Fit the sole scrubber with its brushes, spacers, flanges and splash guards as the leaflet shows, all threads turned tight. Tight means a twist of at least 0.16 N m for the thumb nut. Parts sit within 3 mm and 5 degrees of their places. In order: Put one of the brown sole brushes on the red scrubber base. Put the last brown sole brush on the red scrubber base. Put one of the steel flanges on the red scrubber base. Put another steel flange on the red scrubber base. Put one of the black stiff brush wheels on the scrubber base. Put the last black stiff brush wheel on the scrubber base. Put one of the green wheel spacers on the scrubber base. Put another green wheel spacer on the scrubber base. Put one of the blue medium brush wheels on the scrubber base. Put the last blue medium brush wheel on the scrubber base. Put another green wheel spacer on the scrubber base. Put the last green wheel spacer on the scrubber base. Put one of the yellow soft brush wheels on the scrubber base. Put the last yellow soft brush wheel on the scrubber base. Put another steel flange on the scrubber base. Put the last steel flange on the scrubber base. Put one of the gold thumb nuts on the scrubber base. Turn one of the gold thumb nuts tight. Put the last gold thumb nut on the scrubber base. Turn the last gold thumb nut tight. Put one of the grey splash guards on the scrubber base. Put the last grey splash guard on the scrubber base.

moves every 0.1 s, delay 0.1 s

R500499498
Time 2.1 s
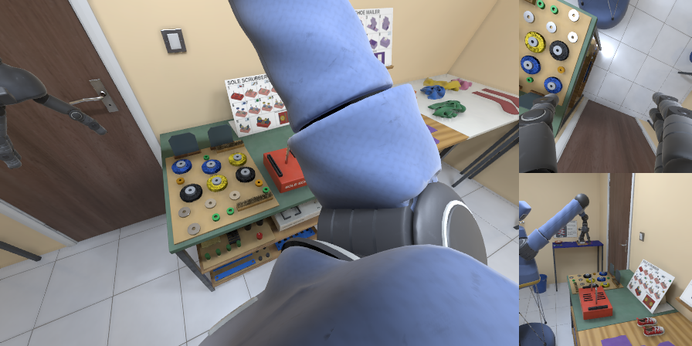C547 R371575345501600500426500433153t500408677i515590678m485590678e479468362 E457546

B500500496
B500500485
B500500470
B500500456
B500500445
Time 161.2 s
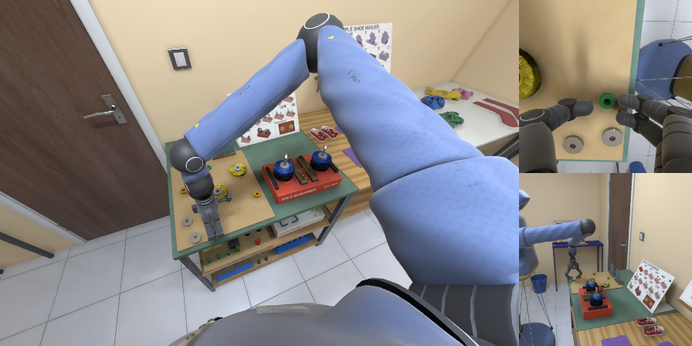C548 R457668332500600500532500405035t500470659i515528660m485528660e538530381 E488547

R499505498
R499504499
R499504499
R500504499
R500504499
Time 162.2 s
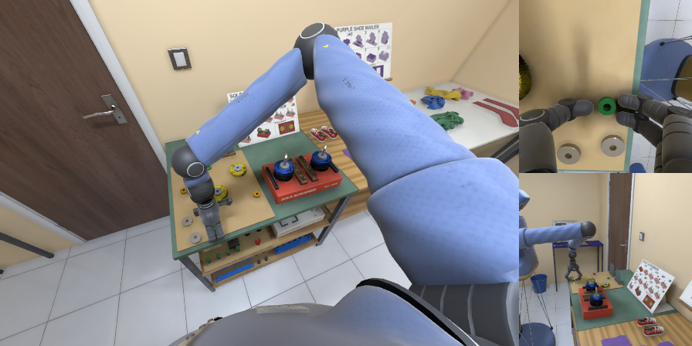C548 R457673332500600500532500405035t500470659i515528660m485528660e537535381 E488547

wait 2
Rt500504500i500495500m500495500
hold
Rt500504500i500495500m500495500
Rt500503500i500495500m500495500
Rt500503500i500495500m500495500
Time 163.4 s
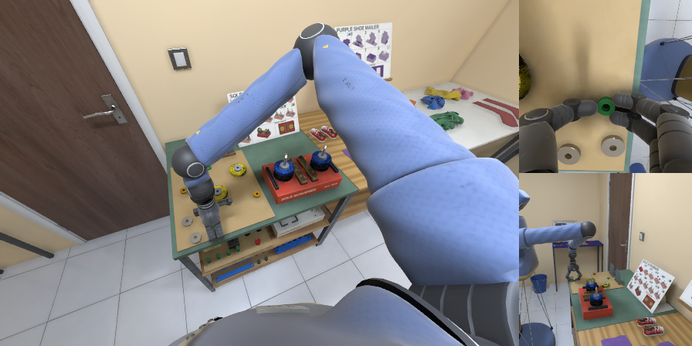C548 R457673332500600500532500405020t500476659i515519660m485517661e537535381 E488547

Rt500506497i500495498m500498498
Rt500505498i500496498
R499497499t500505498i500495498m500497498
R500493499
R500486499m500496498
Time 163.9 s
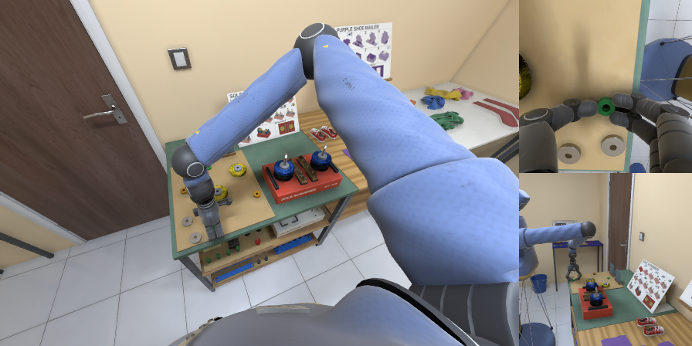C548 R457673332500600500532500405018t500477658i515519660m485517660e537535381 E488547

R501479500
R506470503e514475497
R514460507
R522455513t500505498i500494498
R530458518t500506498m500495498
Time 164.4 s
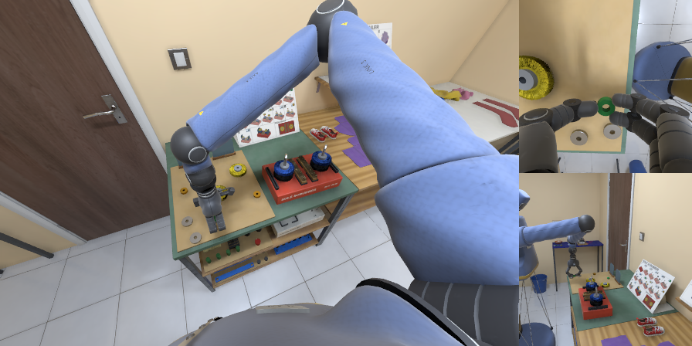C548 R463656335500600500532500405018t500477658i515519660m485517660e548520379 E488547

R535463522499500499500i500493497m500494498e555473493
R538467524t500507498e558476491
R540471525m500494497e559480489
R542474525e560484487
R543477526e559486485
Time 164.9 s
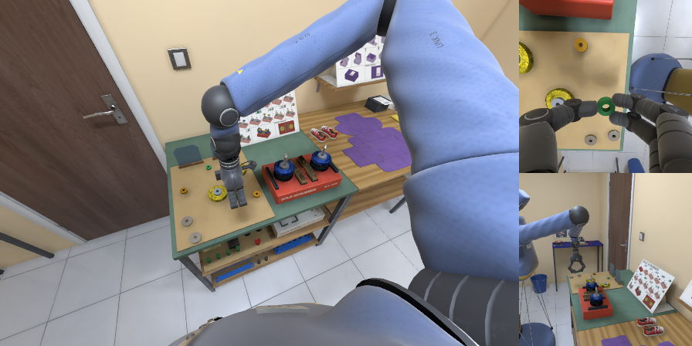C548 R481640346500600499532500405017t500478658i515518661m485517660e572509375 E488547

R543479527499500499500
R544480527t500505498m500495497
R545481528t500506498m500494497
R545483527e551495478
R544483528500500499500e548495477
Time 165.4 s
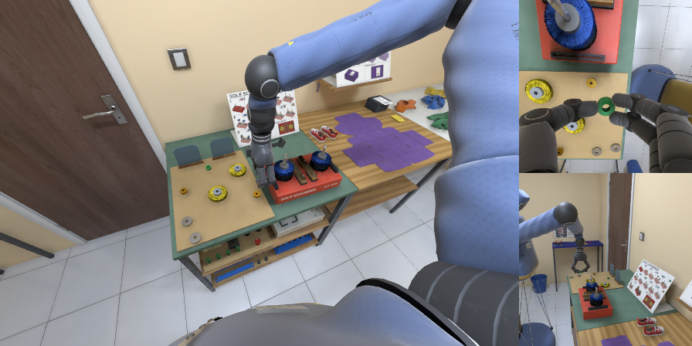C548 R504630361500600498532498405017t500478658i515518661m485517660e603505365 E488547

R544484527e545499477
R545485528e543502477
R546485528500500499500e540502477
R546484528e537502477
R545485528500500499500e533503478
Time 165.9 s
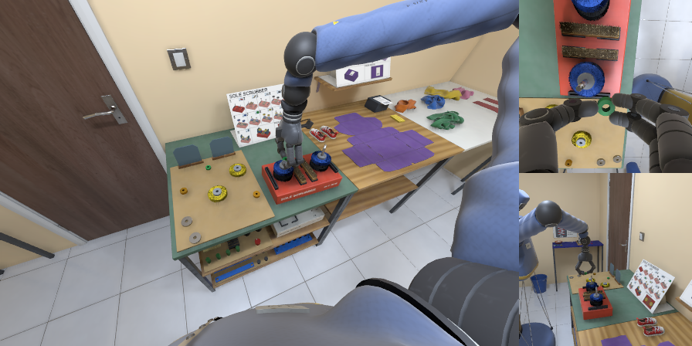C548 R529622376500600497532497405017t500478658i515518661m485517660e627504352 E488547

R545485527e530505479
R545486528500500498500e526501480
R545487528e519490479
R545490529e516490481
R546493529e517499484
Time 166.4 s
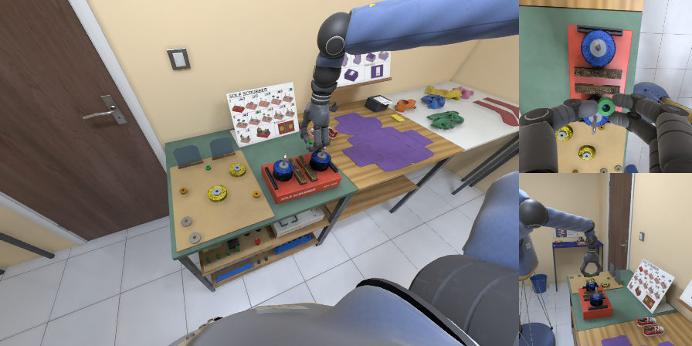C548 R556615393500600496532496405017t500478658i515518661m485517660e643502338 E488547

R543502526e516509490
R536512522e512513495
R524518515e507513500
R511518507e503511503
R502511502
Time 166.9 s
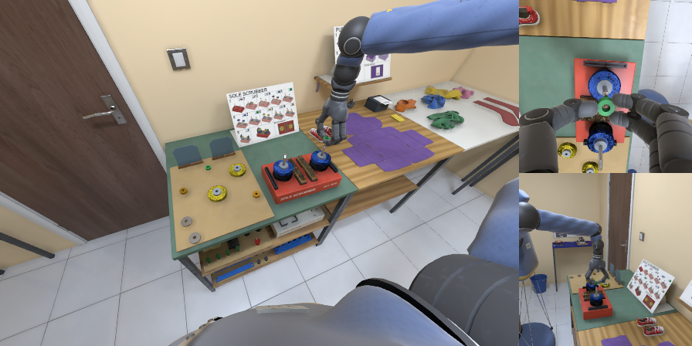C548 R571621403501600496532496405017t500478658i515518661m485517660e648506335 E488547

R499504499t500504499i500494497m500495497
hold
R499499498500500500500
R499499499
hold
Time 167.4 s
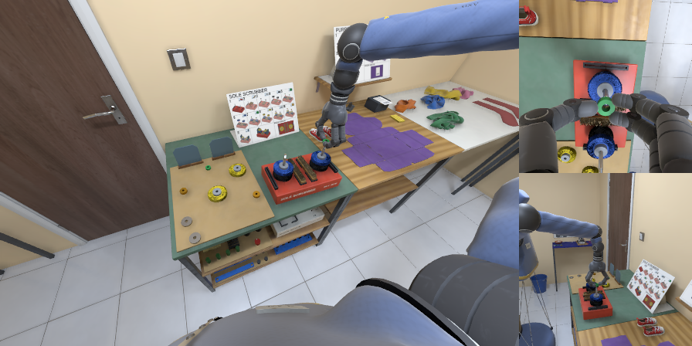C548 R572623403501600496532496405018t500477659i515518661m485517660e649507335 E488547

R499499499
R499501497
R500503497
R500504498
R499504499
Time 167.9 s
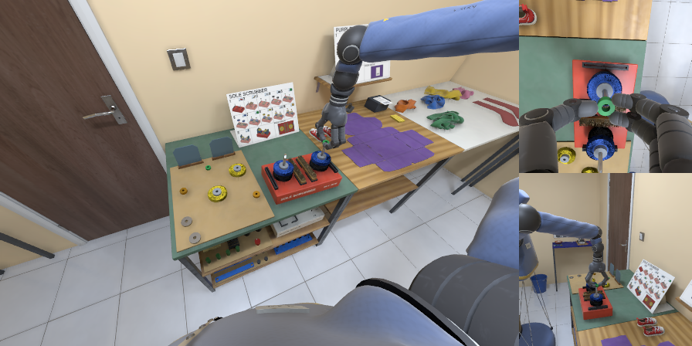C548 R572625403501600496532496405018t500477659i515518661m485517660e649508336 E488547

R499503499
R499503499
R499504498
R499504498
R500504498
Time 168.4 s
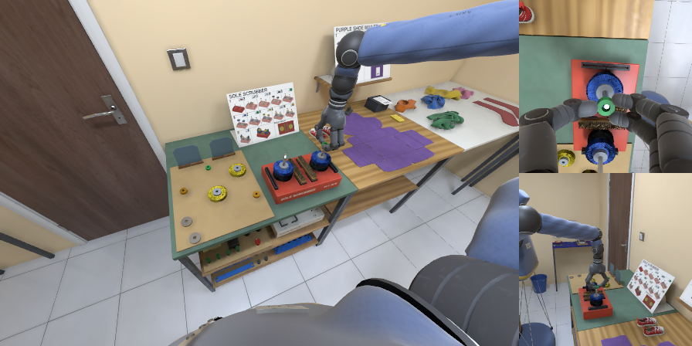C548 R572627402501600496532496405018t500477659i515518661m485517660e649509336 E488547

R500504499
R499504499
R499504499
R499504499
R499502499
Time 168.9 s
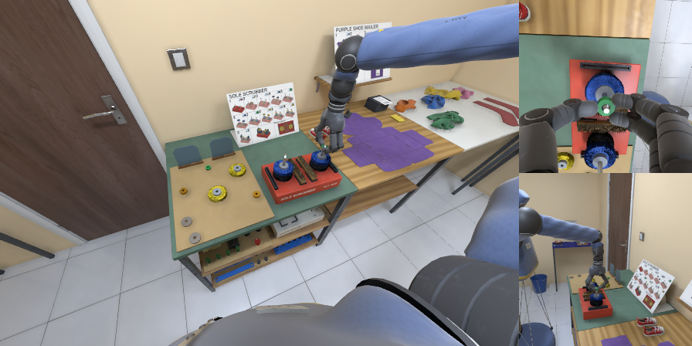C548 R572630402501600496532496405018t500477659i515518661m485517660e649511337 E488547

R499500499
hold
hold
R499506499
R499514499e499506504
R499518499e498508505
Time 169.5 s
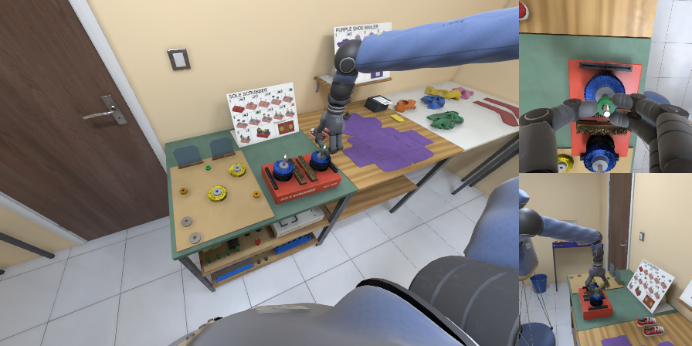C548 R572633403501600496532496405018t500477659i515518661m485517660e649512338 E488547

R499517499e500509504
R499512499e500508503
R499506499
hold
hold
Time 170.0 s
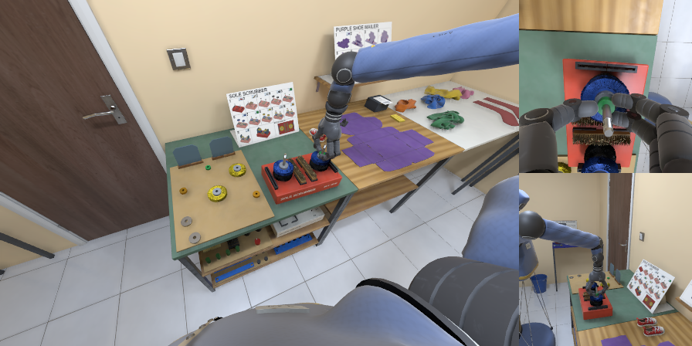C548 R572640402501600496532496405018t500477659i515518660m485517660e648514339 E488547

R499499499
hold
Rt500504499i500495498m500496498
Rt500501499i500498499m500499499
R499497499t500499500i500501500m500501500
R499490499t500498500i500502500m500502500
R498481499t500497500i500504500m500503500
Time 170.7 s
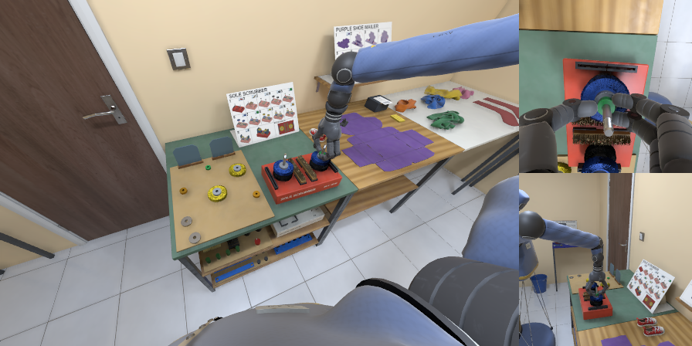C548 R572640402501600496532496405020t500476659i515519661m485518660e648514339 E488547

R494469499t500495500i500504500m500505500
R486460500t500494500i500509500m500510500e493482499
R473459500t500496500i500506500m500508500e483478506
R460464502500501500500i500504499e474479513
R451476503e467484520
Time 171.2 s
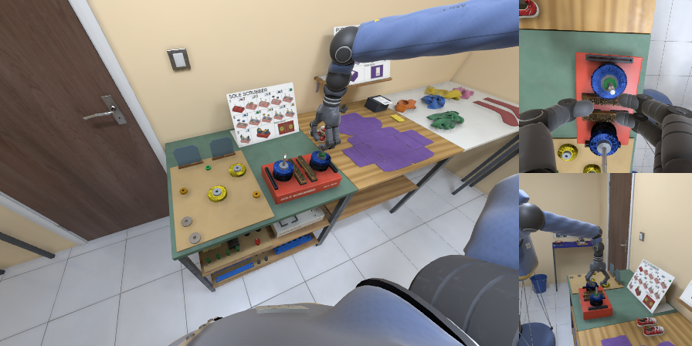C548 R564623403501600497532497405035t500470659i515528661m485527660e645507339 E488547

R447485504e463488524
R445492504500501500500e462492525
R444497504e460495525
R444501503501501501500e459499525
R445504503501501501500e460501524
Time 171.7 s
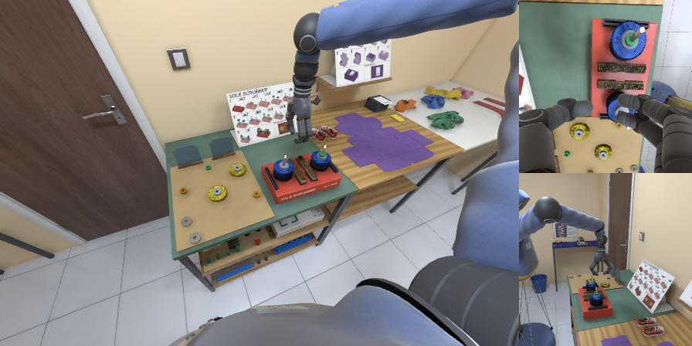C548 R536618406501600497530496405036t500470659i515528660m485528660e625499351 E488547

R445506503501501501500e459503523
R445507503501501501500e457505523
R445509503501501501500e457508522
R446510504501502501500e456510521
R446511504e455510519
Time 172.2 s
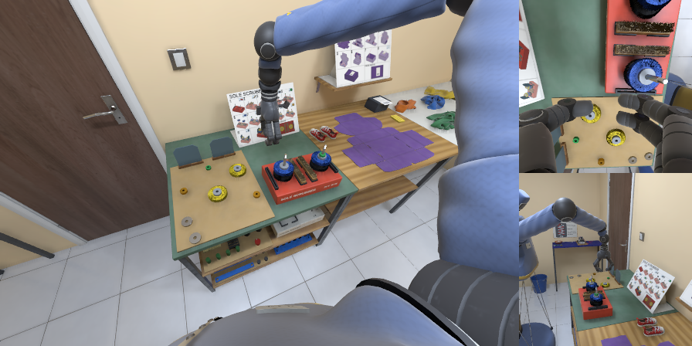C548 R508623409501600497528497404036t500470659i515528660m485528660e602500363 E488547

R446511503501501501500e454510517
R446512503
R446512503501501501500
R446511504501501501500
R446512503501502500500
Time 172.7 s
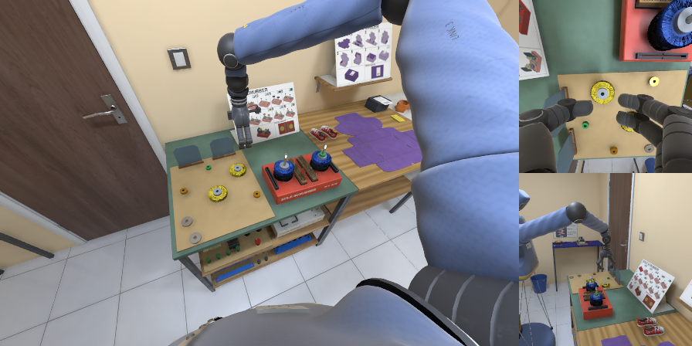C548 R480629411500600498526498404036t500470659i515528660m485528660e577504372 E488547

R446512503e449513508
R446513503502501501500e450513506
R447515503e451517505
R449518503e450521504
R451523503501501501500e450524503
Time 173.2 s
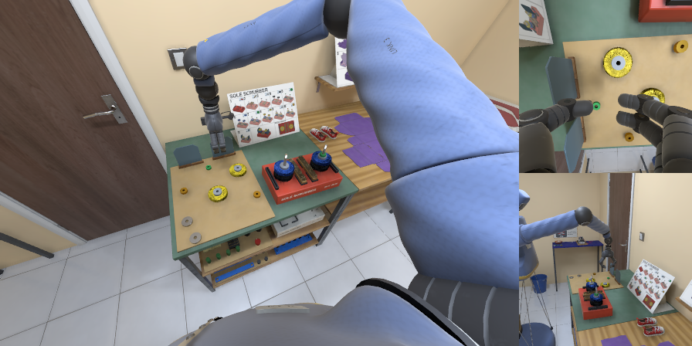C548 R452637414500600499524499403036t500470659i515528660m485528660e550511376 E488547

R455529503
R466536502
R479542501
R491544500501500500500
R498542499
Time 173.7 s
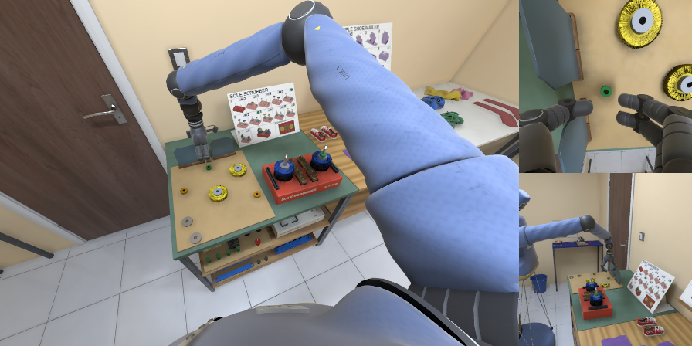C548 R434656416500600499524499403036t500470659i515528660m485528660e529525378 E488547

R500531499
R501519499
R500507499
hold
hold
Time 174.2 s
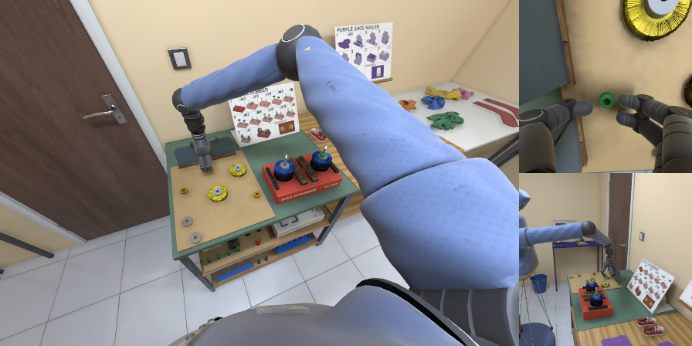C548 R434668416500600500524500403036t500470659i515528660m485528660e527535379 E488547

hold
hold
hold
R500499499
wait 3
R500500499
R500502499
R500503499
R500504498
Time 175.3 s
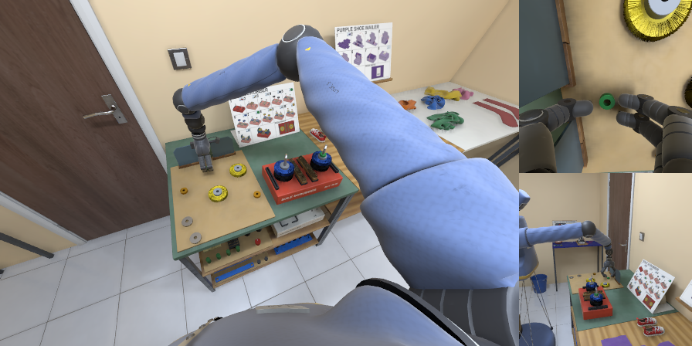C548 R434669416500600500524500403036t500470659i515528660m485528660e527535379 E488547

R500504498
R500504499
R499503499
R499504499e495502499
R499504499e495502499
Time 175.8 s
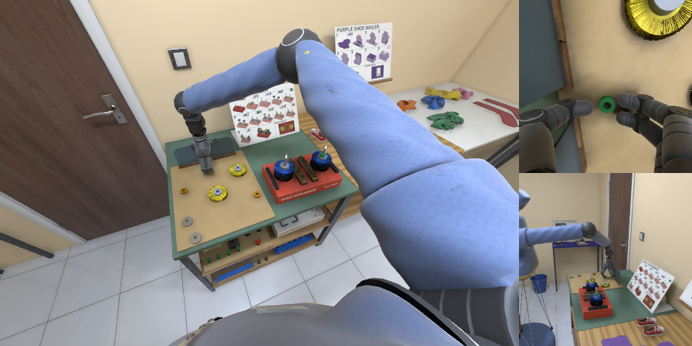C548 R434671416500600500524500403036t500470659i515528660m485528660e527537379 E488547

R500503499e497506500
R500502499e500508501
R500501499e498504500
Re497504500
R499499498
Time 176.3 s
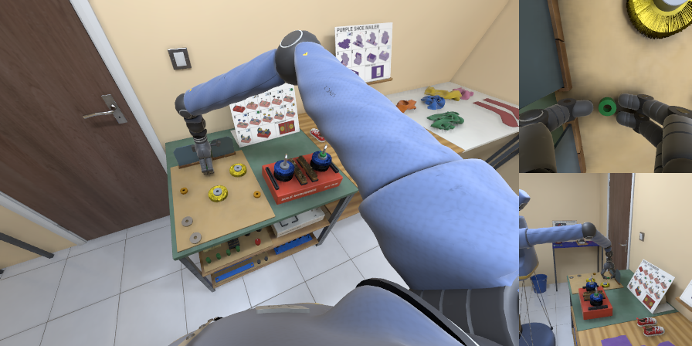C548 R434673416500600500524500403036t500470659i515528660m485528660e526537379 E488547

hold
Rt500508500i500495500m500495500
hold
Rm500495500
Ri500495500m500495500
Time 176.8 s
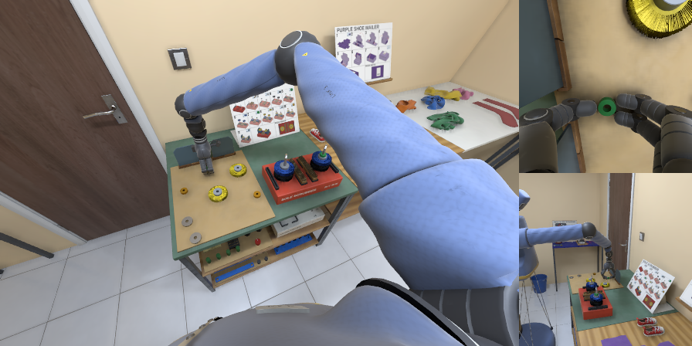C548 R434674416500600500524500403024t500477659i515524660m485524660e526538379 E488547

Ri500495500m500495500
Rt500502500i500495500m500495500
Rt500498500i500495500m500498500
Rt500499499i500499500
Rt500502498i500499499m500498499
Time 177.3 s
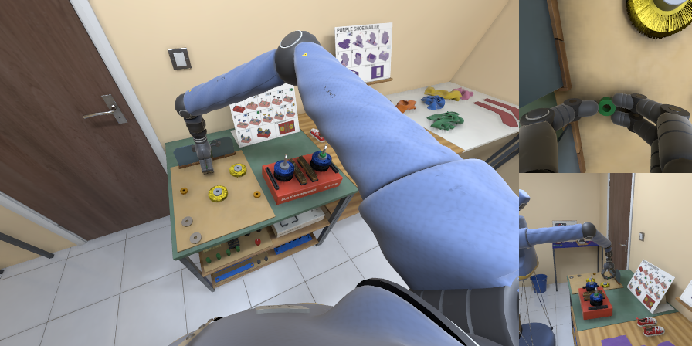C548 R434674416500600500524500403020t500477659i515519660m485520661e526538379 E488547

Rt500506497i500498498m500496498
R499497499t500504498m500497498
R499492499t500504499
R500484499m500497499
R500474499t500505498i500496498m500495498
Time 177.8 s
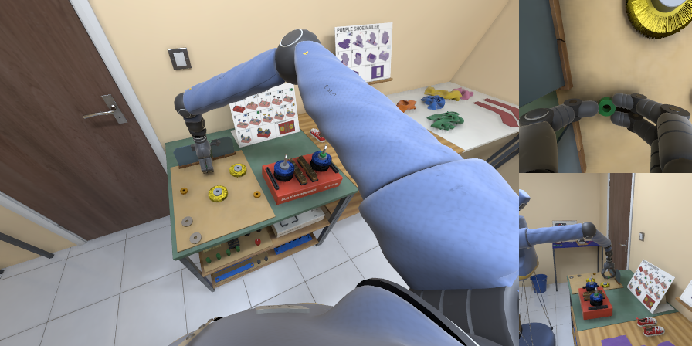C548 R434672416500600500524500403018t500478658i515519660m485519660e526537379 E488547

R501463499t500505498
R503455498i500495498e506472496
R513455494
R527458490t500505498m500495498
R539464488499499500500t500506498i500494498m500494498
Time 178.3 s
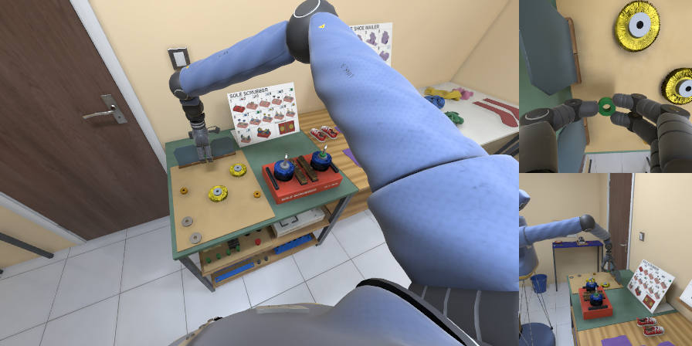C548 R439652414500600500524500403018t500479658i515519660m485519660e532524378 E488547

R545470487
R548475485499499499500i500494497m500494497
R550478484499498499500e548482496
R550479484498498499500e548482494
R551480484498498499500e549485492
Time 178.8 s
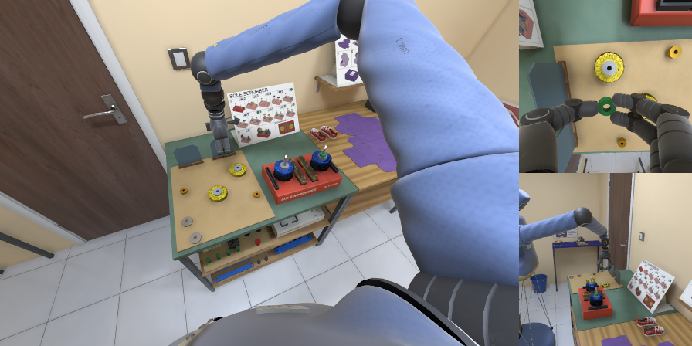C548 R463638407500600500526500403017t500479658i515519660m485518660e558512377 E488547

R551480485e549488491
R551481484498498499500e549488489
R550480484e549488487
R551481484498498499500e549488484
R551480484
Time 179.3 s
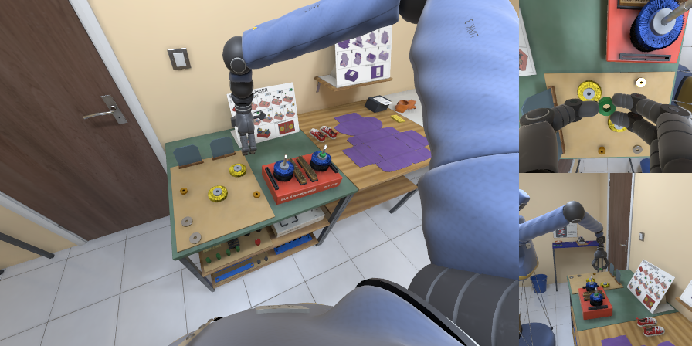C548 R489628399500600498529498404017t500479658i515519660m485518660e584503370 E488547

R550480485499498499500
R551482485499498499500
R552484484e548495477
R549489485499499499500e544498478
R543497486e539504482
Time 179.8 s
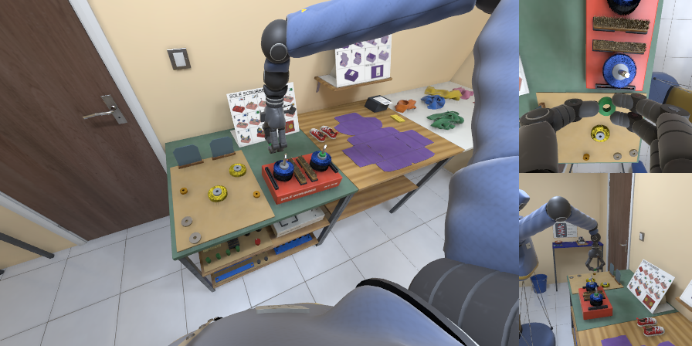C548 R516619391500600497532497405017t500479658i515519660m485518660e611498359 E488547

R531506490e528509489
R517513494e513510497
R505512497
hold
hold
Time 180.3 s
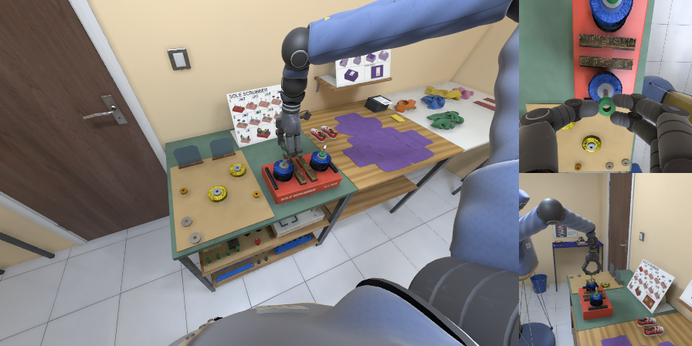C548 R527623388501600496532496405017t500479658i515519660m485518660e623501353 E488547

Ri500493496
hold
R500500499
R499502499
R499503498
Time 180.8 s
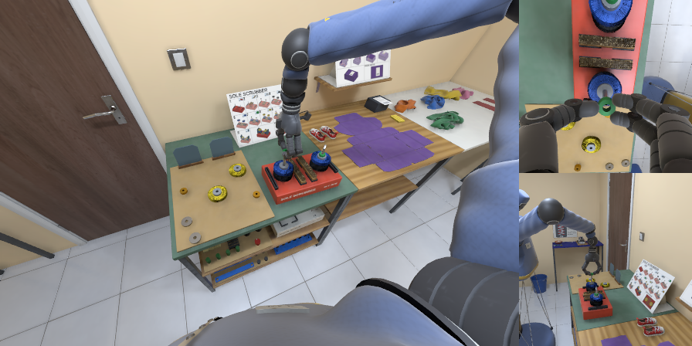C548 R528623388501600496532496405017t500479658i515519660m485518660e623501353 E488547

R499504498
R499504499
R499504499
R499504499
R499504499
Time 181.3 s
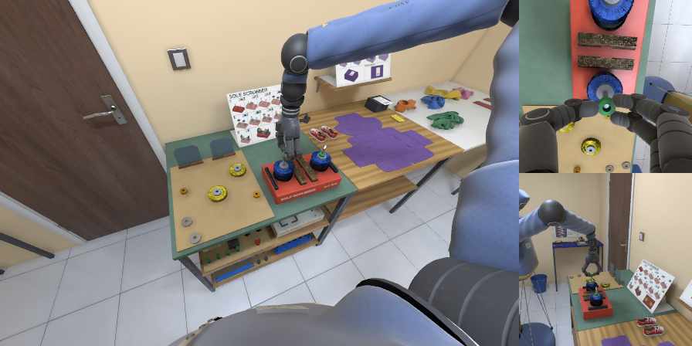C548 R528626387501600496532496405017t500479658i515519660m485518660e623503354 E488547

R499504499
R499504498
R499504498
R499504499
R499504499
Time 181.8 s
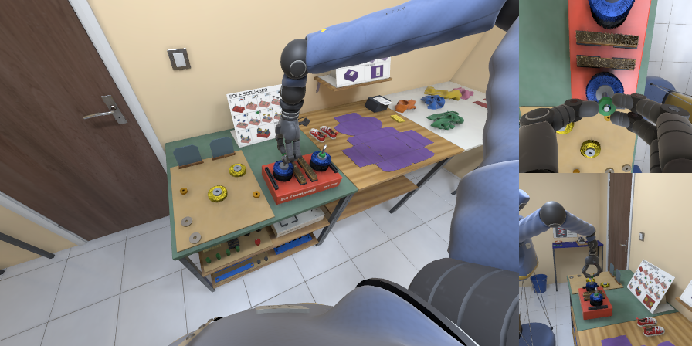C548 R527629387501600496532496405017t500479658i515519660m485518660e622505355 E488547

R500504499
R500503499
hold
hold
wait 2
R499506499t500505499i500492496
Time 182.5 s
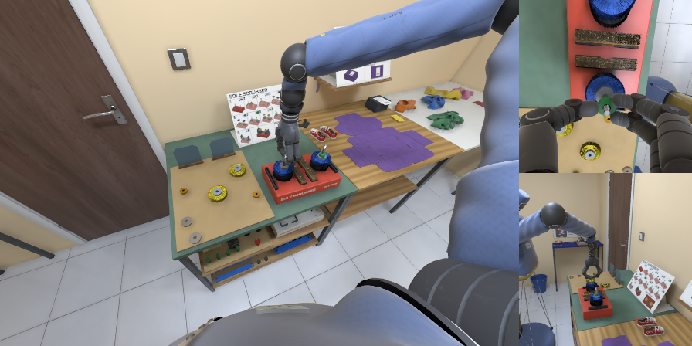C548 R528631387501600496532496405017t500479658i515519660m485518660e622506356 E488547

R499515499
R499519499e496511506
R499517499
R499511499
R499506499
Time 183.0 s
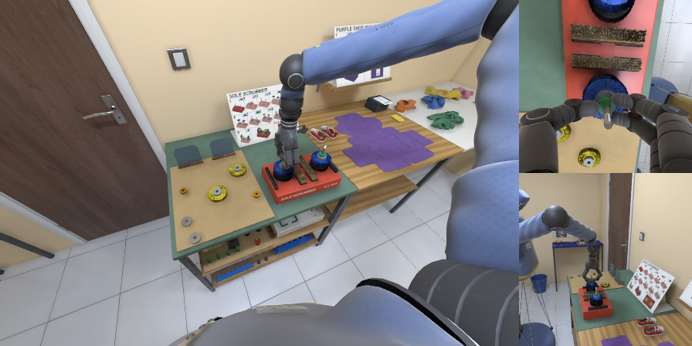C548 R528638387501600496532496405017t500479659i515518660m485518660e621509358 E488547

R499502499
hold
hold
Rt500503499i500496498m500497499
R499498499t500501500i500499500m500499500
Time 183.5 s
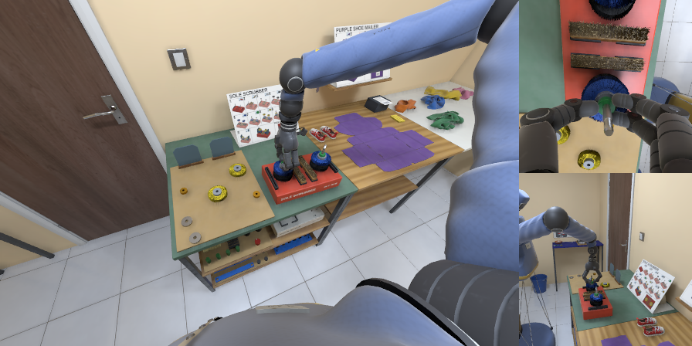C548 R528640388501600496532496405017t500479659i515518660m485518660e621510359 E488547

R499490499t500498500i500501500m500502500
R499479499t500497500i500503500m500503500
R494466500t500496500i500504500m500504500e500483493
R488460503t500492500i500509500m500509500e492479495
R477468507t500487501i500516503m500516503e481483503
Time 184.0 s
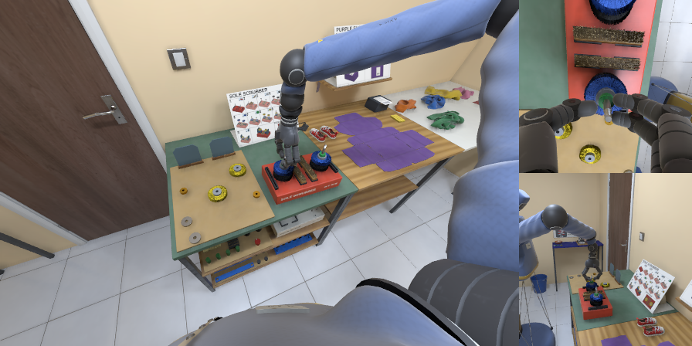C548 R527632388501600497532496405023t500476659i515521660m485520660e621506356 E488547

R466484512t500485509i500522516m500523516e471492512
R458503516501500500500t500477517i500524517m500524517e461502520
R454518518t500472515i500526513m500526513e457510524
R454527517i500518505m500518505e456517525
R456531516501500501500e458521523
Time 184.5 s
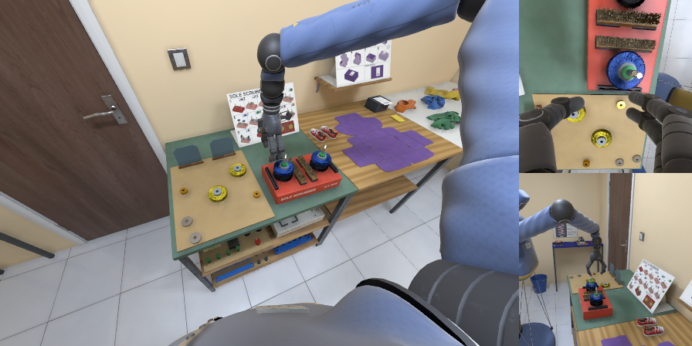C548 R509628395501600497532497405080t500449674i515551677m485551677e605502364 E488547

R458533515502500501500i500504500
R459534515t500500499
R458535515502500501500
R458535516
R461534515502500501500e461525513
